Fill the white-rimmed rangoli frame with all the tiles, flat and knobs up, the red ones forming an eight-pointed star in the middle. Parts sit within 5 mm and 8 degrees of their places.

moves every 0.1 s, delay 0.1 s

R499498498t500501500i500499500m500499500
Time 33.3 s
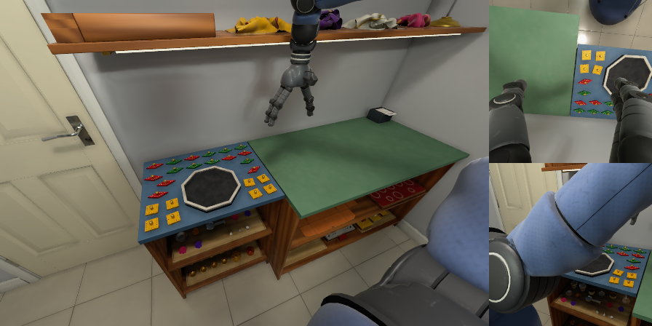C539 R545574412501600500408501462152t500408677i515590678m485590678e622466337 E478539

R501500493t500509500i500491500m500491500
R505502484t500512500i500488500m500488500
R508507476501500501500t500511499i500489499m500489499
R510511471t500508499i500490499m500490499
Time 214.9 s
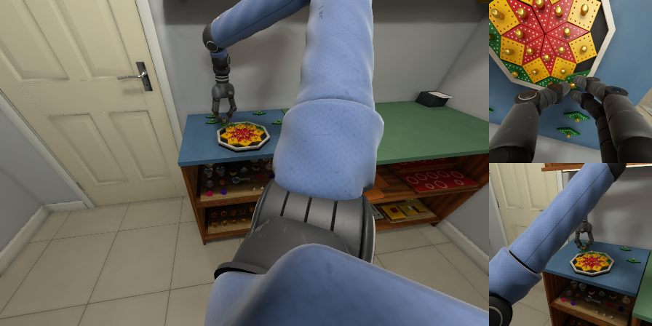C539 R475603464500600500412500453001t500488677i515515679m485509677e553476393 E436539

R495509489500491500500
R499511494499495501500e497505505
R499509497e497506505
R500504498500499500500e498506505
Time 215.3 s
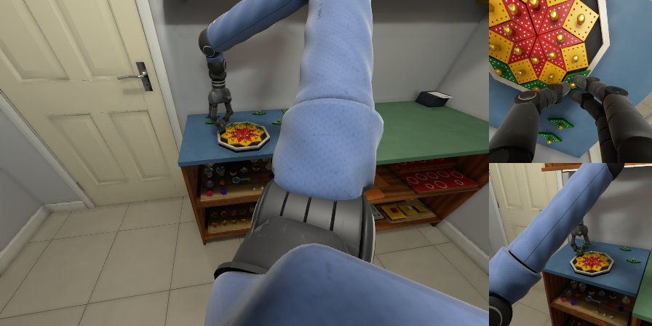C539 R472607459500600500420500441001t500488677i515515679m485509677e552475393 E436539

Re499506504
R500498499
R500499499
hold
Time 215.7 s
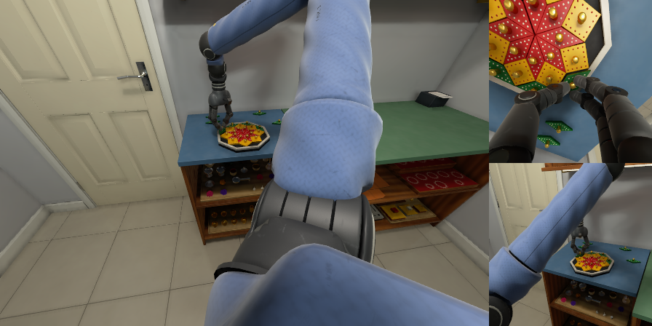C539 R472609459500600500420500440001t500488677i515515679m485509677e552476394 E436539

hold
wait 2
R502498499
R503498499
hold
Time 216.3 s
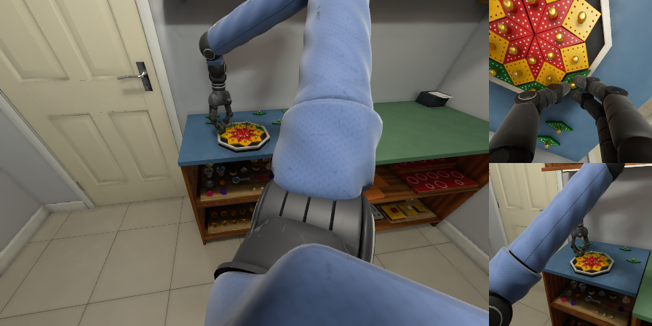C539 R472609459500600500420500440001t500488677i515515679m485509677e552476394 E436539

R501499498
R501502498
R501504499
R500505499
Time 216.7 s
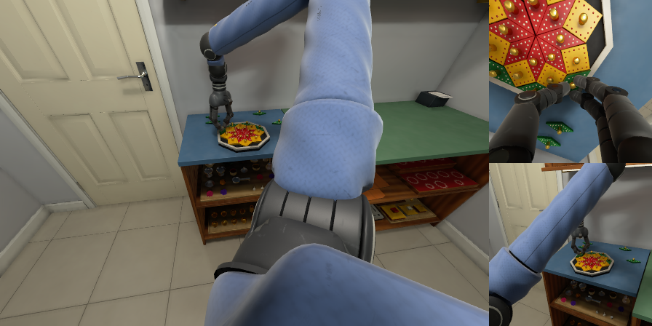C539 R473609459500600500420500440001t500488677i515515679m485509677e552476394 E436539

R500505499
hold
hold
hold
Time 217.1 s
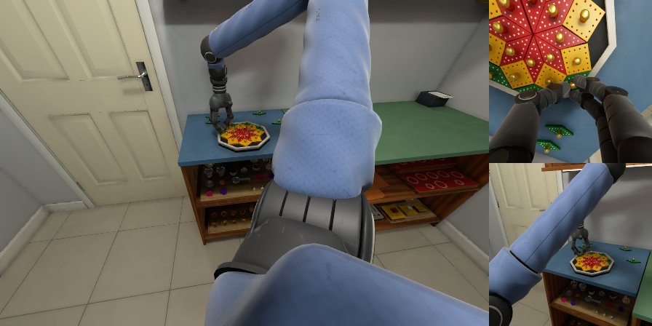C539 R473612459500600500420500440001t500488677i515514679m485509677e552478395 E436539

hold
Rt500502499
R500498499t500501500i500499500
R500497499t500499500i500501500m500501500
R500496499
R501492498t500498500i500502500m500502500
R500488499t500497500i500503500m500504500
R499485502500498500500t500492499i500507499m500508500
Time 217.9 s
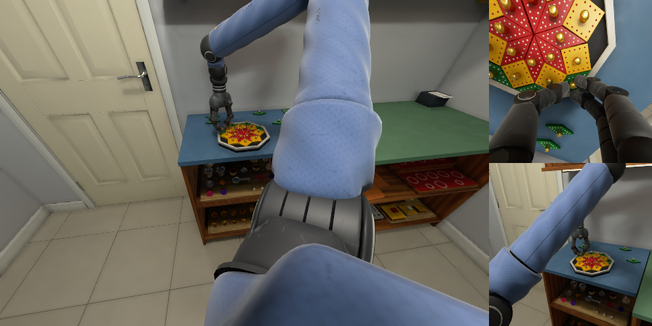C539 R473611459500600500420500440004t500487677i515516679m485510677e552477394 E436539

R497485507500496500500i500503499m500508500
R493488515500493500500t500495500m500506501
R489492524500491500500
R486497534500490500500
